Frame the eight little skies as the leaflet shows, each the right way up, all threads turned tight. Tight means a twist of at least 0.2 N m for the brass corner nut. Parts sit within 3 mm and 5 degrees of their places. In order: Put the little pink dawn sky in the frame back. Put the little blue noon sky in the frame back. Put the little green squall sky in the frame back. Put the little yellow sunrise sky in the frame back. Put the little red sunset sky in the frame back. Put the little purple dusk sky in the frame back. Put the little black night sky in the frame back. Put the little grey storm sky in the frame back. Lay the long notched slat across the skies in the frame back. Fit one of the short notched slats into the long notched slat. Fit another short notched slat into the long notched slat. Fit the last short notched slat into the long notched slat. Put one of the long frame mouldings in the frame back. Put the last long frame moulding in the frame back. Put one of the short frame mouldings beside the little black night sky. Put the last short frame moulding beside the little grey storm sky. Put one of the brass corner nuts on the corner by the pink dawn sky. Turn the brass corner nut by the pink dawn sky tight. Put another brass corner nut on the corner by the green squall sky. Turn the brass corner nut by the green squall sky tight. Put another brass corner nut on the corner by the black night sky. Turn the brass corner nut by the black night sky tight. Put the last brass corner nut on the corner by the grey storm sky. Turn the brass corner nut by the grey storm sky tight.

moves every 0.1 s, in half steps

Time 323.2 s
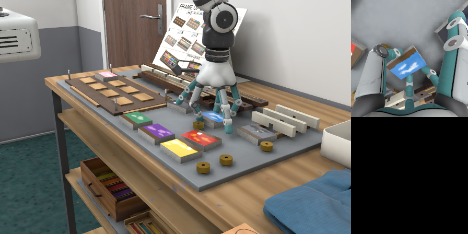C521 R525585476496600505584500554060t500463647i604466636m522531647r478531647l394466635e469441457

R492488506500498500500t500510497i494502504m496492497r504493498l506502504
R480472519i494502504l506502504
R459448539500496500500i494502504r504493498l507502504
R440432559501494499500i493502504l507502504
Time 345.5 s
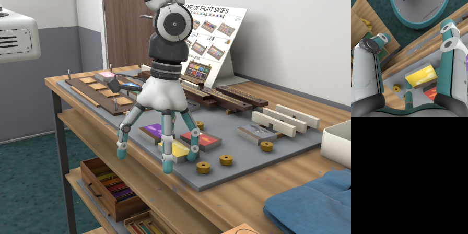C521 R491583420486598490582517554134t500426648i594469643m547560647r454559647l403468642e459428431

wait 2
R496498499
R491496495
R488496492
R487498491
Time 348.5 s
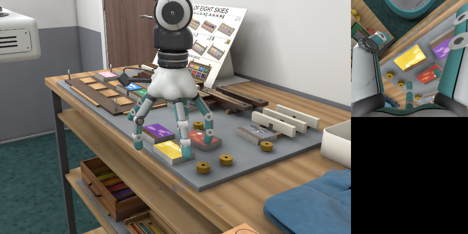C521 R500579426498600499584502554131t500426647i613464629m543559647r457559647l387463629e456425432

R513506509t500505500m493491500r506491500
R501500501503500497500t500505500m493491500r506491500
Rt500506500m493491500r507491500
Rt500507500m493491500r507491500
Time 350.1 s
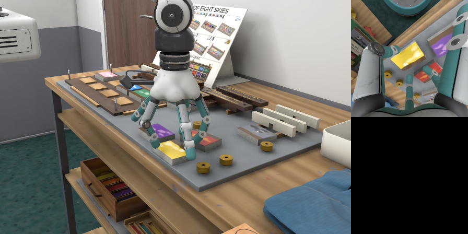C521 R501579427500600500584500553072t500455646i613463629m525535647r475535647l387463629e457425432

Ri499500500m501500500r499501500l500500501
hold
Rm501501500
R499502499i501500500
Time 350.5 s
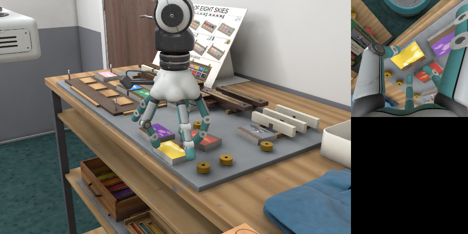C521 R501579427500600500584500553072t500456646i612464629m526535647r474536647l388463630e457425432

R499506499i500500501
R499510499i500500501
R499510499
R497510500
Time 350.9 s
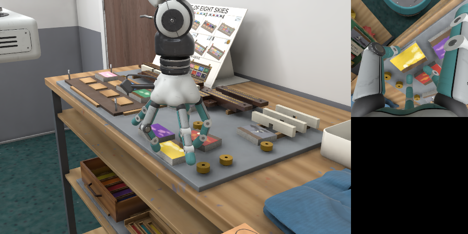C521 R501582427500600500585500553072t500456646i612464630m526535646r474536647l388464630e458427431

R497510500i501500499
R497510500
R499510499
R499510499
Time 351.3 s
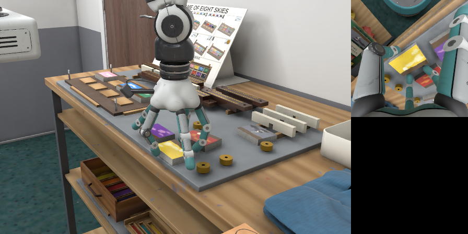C521 R501584427500600500584500553072t500456646i612464630m526535646r474536647l388464630e460428431

R500508500i502499498
hold
hold
Ri500500499m499500500r501499500
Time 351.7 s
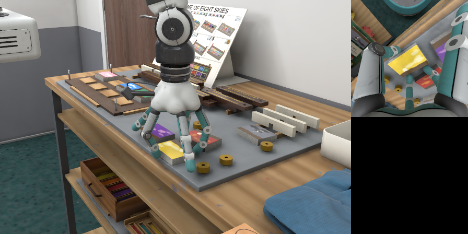C521 R501585427500600500584500553072t500456646i613463629m526535646r474536647l388464630e461429431

Rt500504500m497497500r503496500
Rm497496500
Rt500504500r503496500
Rt500504500m498496500r503496500
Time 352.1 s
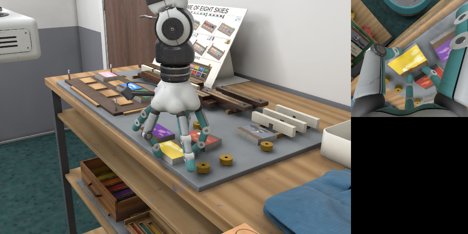C521 R501585427500600500584500553062t500460646i612464629m523532646r477531647l388464630e461429431

Rt500504500m497496500r503496500
Rt500504500r503496500
Rt500501500m500499500r501498499
Rt500503499i499500502m499498499r502497499l501500501
Ri498501503l503501502
Rt500505499i497501503m498497499r502496499l504501503
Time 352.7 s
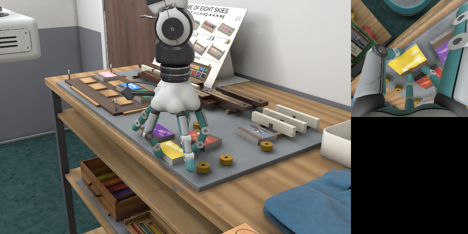C521 R501585427500600500584500553060t500461647i613463629m522530646r479530647l389464631e461429431

Ri494502505l503501503
Rl506502505
Ri494502505
R497492500t500508497i494502505m497494498r504493497
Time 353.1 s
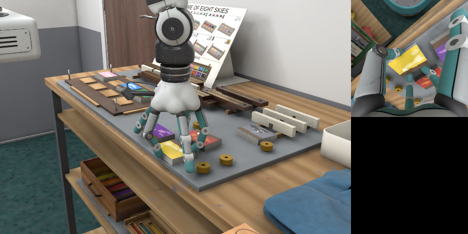C521 R501585427500600500584500553059t500461647i607465634m522530646r479530647l395466636e461429431

R497484500t500509497i494502505l505502504
R495460509500496500500i494502504r504493498l506502504
R488436522500488500500i494502504r503493498
R477430549500472500500
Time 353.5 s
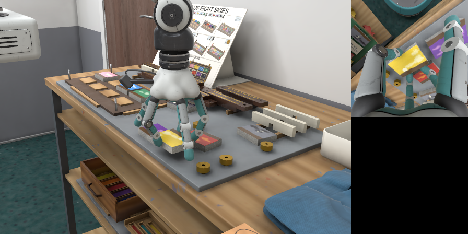C521 R500577429500600500582500557058t500462646i599468640m521530646r479530646l401468640e455423433

R467440578500454500500i494502503m497494498l504501502
R458462602500436500500l504501502
R453484614500422500500i496501502l504502502
R450496617501412501500i495501502l504502502
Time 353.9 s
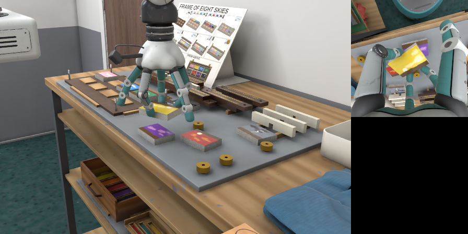C521 R492569450500600499549500587058t500462646i594470643m521530646r479529646l406469643e444416444

R450498617501406501500l504502502
R450500617501404501500i496501502l504501502
R451500618501404501500
R451500618503404500500
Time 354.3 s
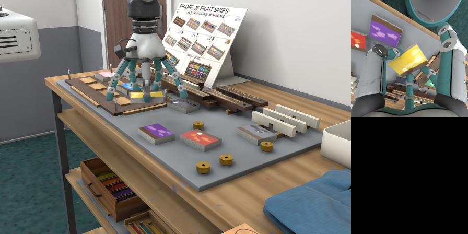C521 R482569476500600499481501598058t500462646i589471645m521530646r479529646l410471645e439415456

R451498618503404500500
R453498617501406501500
R453500617501408501500
R451500618501408501500m498494498r502493498l501500500
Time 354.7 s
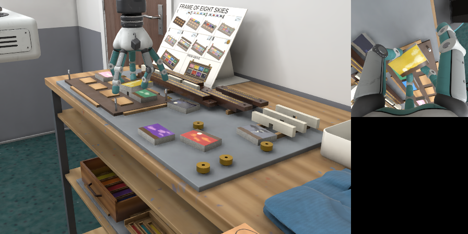C521 R472568501500600499422501562058t500462646i589471645m521530646r479529646l410471645e434417469

R451500618501410501500
R451500618501412501500
R453500620503414503500
R453498617503418503500
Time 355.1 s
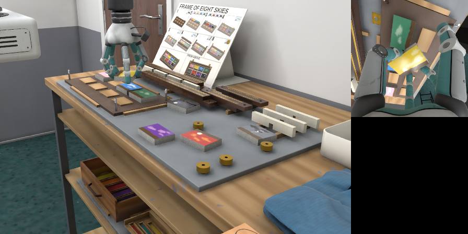C521 R461569527500600499400500501058t500462647i589471645m521529646r479529646l411471645e429421481

R453500617501424501500
R455506611503434500500
R461516599503448500500
R471532571501464501500
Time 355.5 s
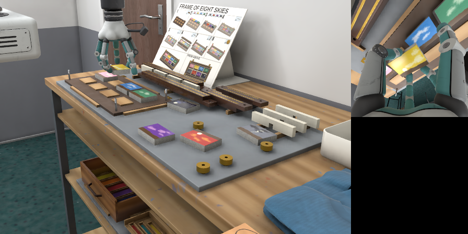C521 R452570552500600499412500453058t500462647i589471645m521529646r479529646l411471645e425428493

R483544542501480501500m499493499r502493498
R492538517501492501500
R497524503
R500510497
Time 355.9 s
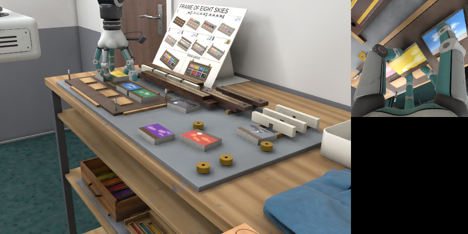C521 R449578558500600499417499444058t500462647i589471645m522529647r479529646l411471645e425435500

hold
R500498497
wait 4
R500498494
hold
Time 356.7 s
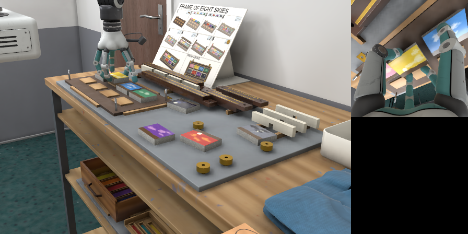C521 R449579557500600500417499445058t500462647i589471645m522529647r479529646l411471645e425435500

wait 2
Rt500508498m499495499r501494499
R500502497t500507498i501500499r500494499l499500500
R501506499t500506498i503499499m500496499r500495499l497499499
R501508499i505499498l496499498
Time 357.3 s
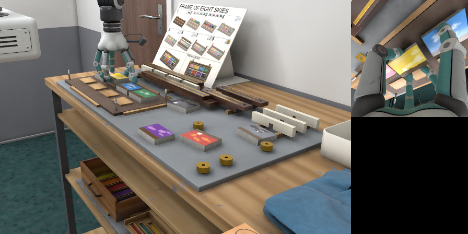C521 R449580557500600500417499445058t500461647i590471645m522529647r478529647l410471645e426436501

R500508497t500506498i506498497r500496499l495498497
R500508497t500505498i505499497m500497499l495498497
R499506499i505499497l495498497
R499506499i504499497r500497499l495499498
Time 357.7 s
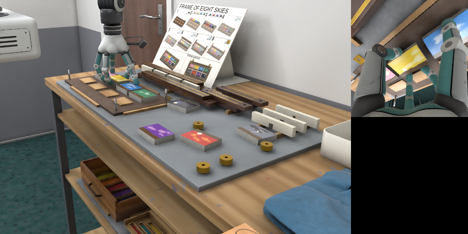C521 R449582557500600500417499445059t500461646i596469642m522529647r478529647l405469642e426437502

Rt500503500i501499499m500498500r500498500l498500499
R500502497t500501500i498500501m500499500r500499500l502501501
R500502497t500499500i498500501m500501500r500501500l502500501
Rm501501500r499501500l503501502
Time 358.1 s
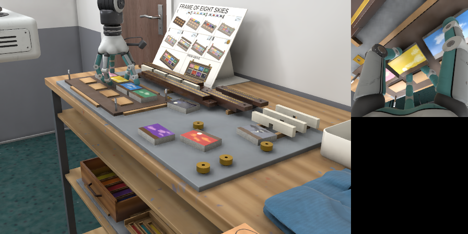C521 R449582558500600500417500445060t500460647i598468640m522530647r478530647l402468640e426437502

Rt500499500l504501502
Rt500499500m501501500r499501500l503501502
Rt500496500m503503500r497503500l503501502
Rt500497500i498500502m502503500r498503500l504501502
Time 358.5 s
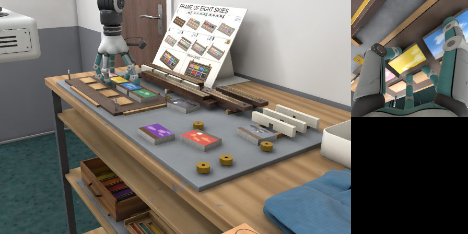C521 R449582558500600500417500445064t500458647i598468640m523531647r477531647l402468640e426437502

hold
Rt500501500i496501503l505501502
Rl506501503
Rl506501503
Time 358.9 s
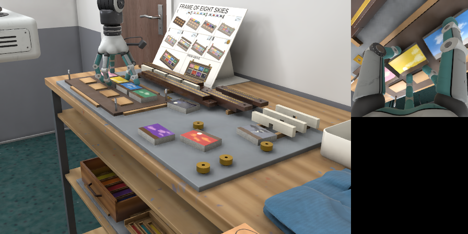C521 R449582558500600500417500445068t500457647i598469641m525534647r475534647l403469640e426437502

R498500496l507501504
R498496496
R498492496l507502504
R500490494i496500502
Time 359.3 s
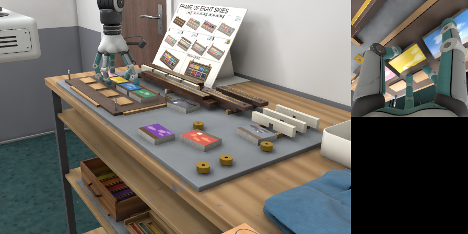C521 R449581558500600500417500445068t500457647i595469642m525534647r475534647l407469643e426437501

R500488497i497500501
R500492497i500500499l500501500
Ri509498494m501501500r499501500l489497494
Ri513496492l487496492
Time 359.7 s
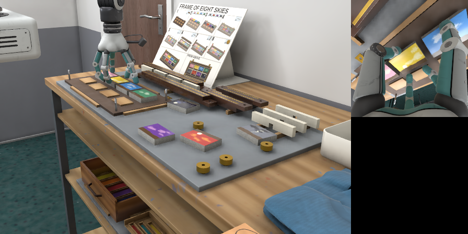C521 R449580557500600500417500445068t500457647i595469642m525534647r475534647l408470643e426436501

Ri515495490l487496492
R500494497500502500500i512496491l488496491
R501484496500508500500l491497493
R504472490500522500500t500499500i504499496m500501500r500501500l492498494
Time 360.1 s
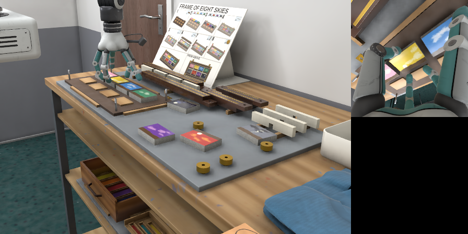C521 R449579557500600499415499447070t500457647i610464632m526535647r475535647l392465633e425435500

R509454478500544500500
R517448467500566500500i502500498l497499498
R526464454500584500500t500499500
R533484441500594500500
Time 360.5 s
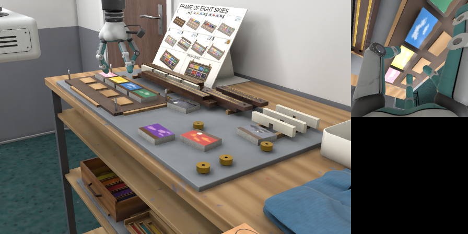C521 R453570551499600500400499490071t500456647i612464629m525535647r475535647l388464630e426428493

R538494432500600500500
R541496426500602500500l498499498
R542498425501602501500
R542498425501604501500
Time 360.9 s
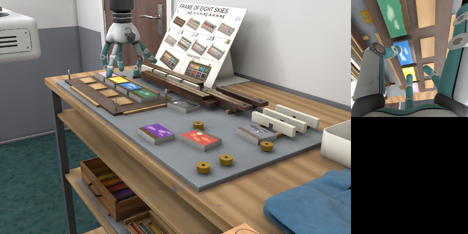C521 R462570536499600501421498561072t500456647i613464629m525535647r475535647l388463630e430424485

R540498423500604500500l499500499
R540498423500604500500
R542498425500604500500
R542498425500606500500
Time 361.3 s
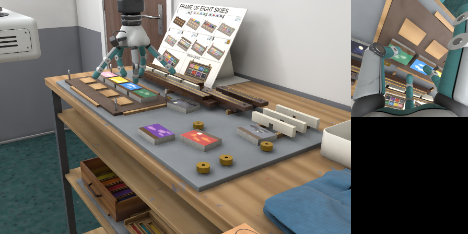C521 R471570520500600503488497599072t500456647i613464629m525535647r475535647l387463629e434421477

R542498425500606500500
R540498423500606500500
R540500423500606500500
R542498425499606499500
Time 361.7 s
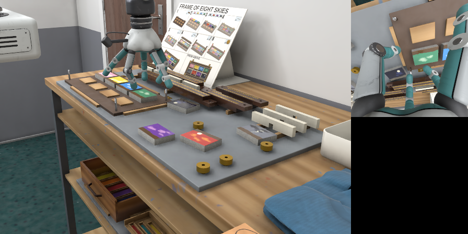C521 R480570504501600503563497578072t500456647i613464629m525535647r475535647l387463629e438419469

R542498425499606499500
R541498426500606497500
R541498426500606497500
R542498425500606500500
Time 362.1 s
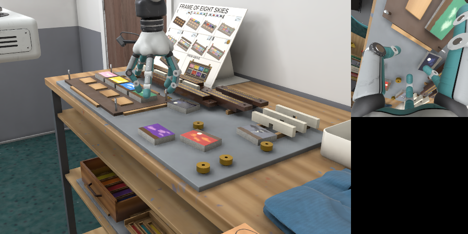C521 R489570488504600501600496509072t500456647i613464629m525535647r475535647l387463629e442419462

R542500425500606500500
R542500425499606499500
R542498425499606499500
R541498426499606499500
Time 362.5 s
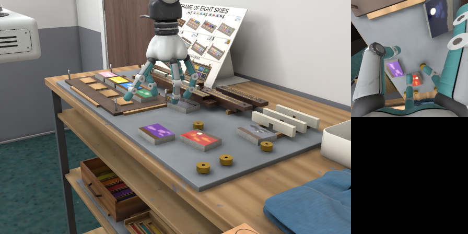C521 R498570471503600498576497435072t500456647i613464629m525535647r475535647l387463629e447420455

R541498426499606499500
R542498425497606500500
R542498425497606500500
R539502427499604499500
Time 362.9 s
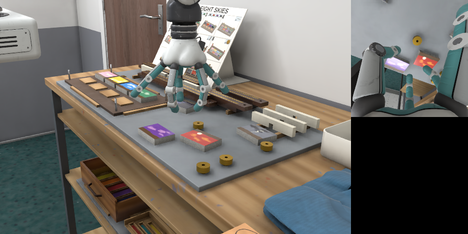C521 R507570455500600496507496400072t500456647i613464629m525535647r475535647l387463629e452422447

R535508435499602499500
R532518445497596500500
R522534458497584500500
R516542471499566499500
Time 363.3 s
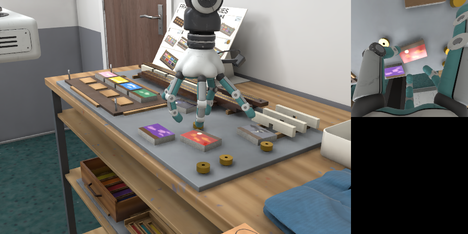C521 R514574443496600496440495420072t500456647i613464629m525535647r475535647l387463629e459427442

R508532483499542499500
R501516493499520499500
R499506499
hold
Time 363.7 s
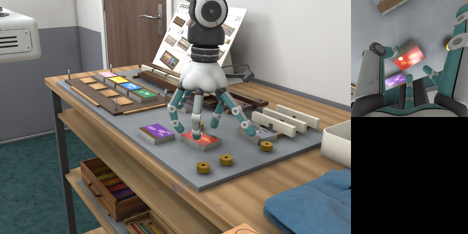C521 R515579441496600496425495434072t500456647i613464629m525535647r475535647l387463629e463431441

hold
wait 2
R497498500
R497498503
hold
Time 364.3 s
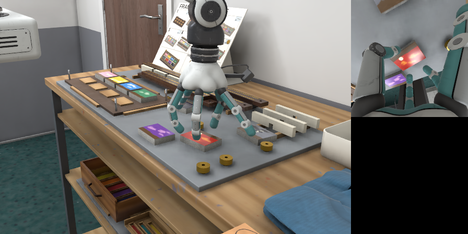C521 R515579441496600496425495434072t500456647i613464629m525535647r475535647l387463629e463431441

hold
hold
R499500499
R499504499500502500500
R499508499
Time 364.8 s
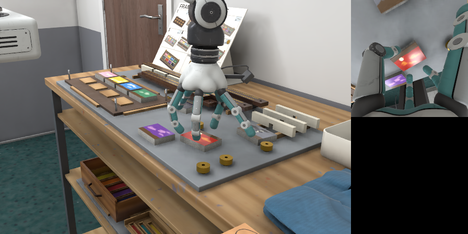C521 R515580441496600496425495434072t500456647i613464629m525535647r475535647l387463629e463431441

R499510499
R499510499
R499510499
R497510500
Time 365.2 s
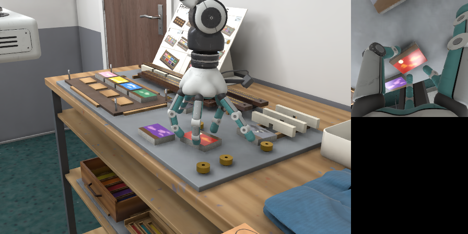C521 R515583441496600496425494435072t500456647i613464629m525535647r475535647l387463629e465433441

R497510500
R499510499
R499510499
hold
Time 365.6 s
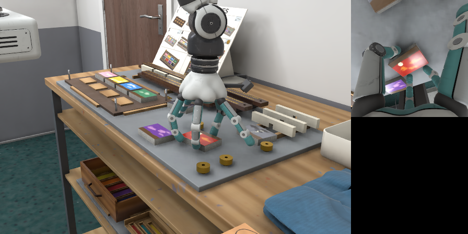C521 R515585441496600496425494435072t500456647i613464629m525535647r475535647l387463629e466434441

hold
Rt500502500m499498500r502497500
Rt500505500m497495500r504495500
Rt500505500
Rt500505500m497495500r504495500
